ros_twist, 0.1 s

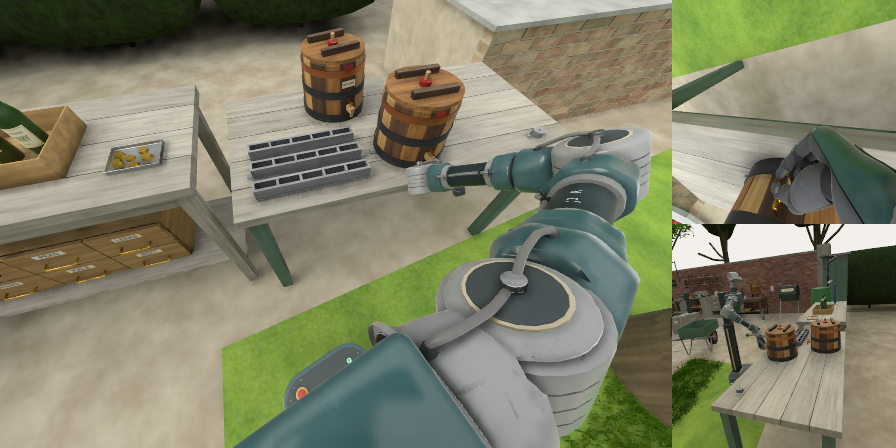R 449 -628 54, 51 -86 0, -1 0 -100, 0, tips 15 37 124, 17 55 125, 7 44 74, -10 40 66, -21 39 59. Base. Head -31 58. Camera 109 -41 630, 46 -27 -85, -52 -85 0

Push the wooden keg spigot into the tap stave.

twist: {linear: {x: 0.000, y: 0.000, z: 0.000}, angular: {x: 0.00, y: 0.00, z: 0.00}}
gripper: {position: 0.000}
thumb: {thumb_x: 0.000, thumb_y: 0.000, thumb_z: 0.000}
index: {index_x: 0.000, index_y: 0.000, index_z: 0.000}
middle: {middle_x: 0.000, middle_y: 0.000, middle_z: 0.000}
ring: {ring_x: 0.000, ring_y: 0.000, ring_z: 0.000}
little: {little_x: 0.000, little_y: 0.000, little_z: 0.000}
cmd_vel: {linear: {x: 0.000, y: 0.000}, angular: {z: 0.00}}
head: {pan: 0.00, tilt: 0.00}
